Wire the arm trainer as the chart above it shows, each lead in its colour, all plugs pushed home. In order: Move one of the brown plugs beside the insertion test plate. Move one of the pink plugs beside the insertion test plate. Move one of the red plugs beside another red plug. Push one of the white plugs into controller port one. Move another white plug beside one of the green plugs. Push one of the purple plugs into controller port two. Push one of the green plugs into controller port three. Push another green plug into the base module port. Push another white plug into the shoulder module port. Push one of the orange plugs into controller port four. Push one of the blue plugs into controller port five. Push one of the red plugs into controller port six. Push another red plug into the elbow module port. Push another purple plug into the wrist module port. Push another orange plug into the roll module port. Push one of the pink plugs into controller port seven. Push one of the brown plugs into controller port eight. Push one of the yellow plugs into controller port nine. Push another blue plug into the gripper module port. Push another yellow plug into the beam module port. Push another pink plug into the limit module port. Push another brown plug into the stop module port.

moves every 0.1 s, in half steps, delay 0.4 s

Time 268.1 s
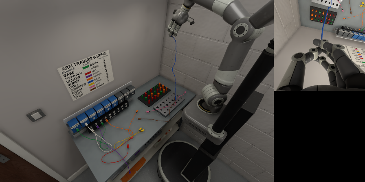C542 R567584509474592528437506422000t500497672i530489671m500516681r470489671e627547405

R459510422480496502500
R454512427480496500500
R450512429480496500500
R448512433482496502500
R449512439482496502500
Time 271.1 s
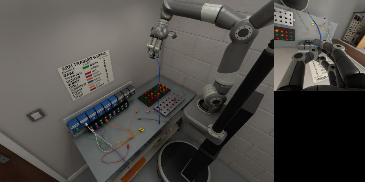C542 R525595445471592474447462424000t500497673i530489671m500516681r470489671e620547402

hold
hold
hold
hold
hold
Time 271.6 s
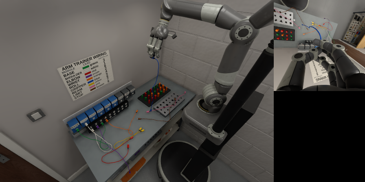C542 R525595445471592474447462424000t500497673i530489671m500516681r470489671e620547402

hold
hold
hold
hold
hold
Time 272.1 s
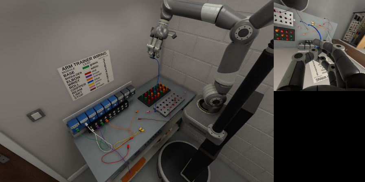C542 R525595445471592474447462424000t500497673i530489671m500516681r470489671e620547402

hold
hold
hold
hold
hold
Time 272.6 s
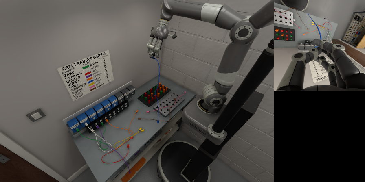C542 R525595445471592474447462424000t500497673i530489671m500516681r470489671e620547402

hold
hold
hold
hold
hold
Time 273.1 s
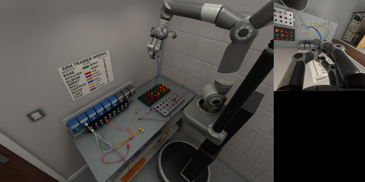C542 R525595445471592474447462424000t500497673i530489671m500516681r470489671e620547402

hold
hold
hold
hold
hold
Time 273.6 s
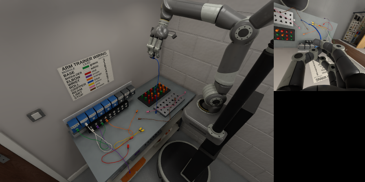C542 R525595445471592474447462424000t500497673i530489671m500516681r470489671e620547402

hold
hold
hold
hold
hold
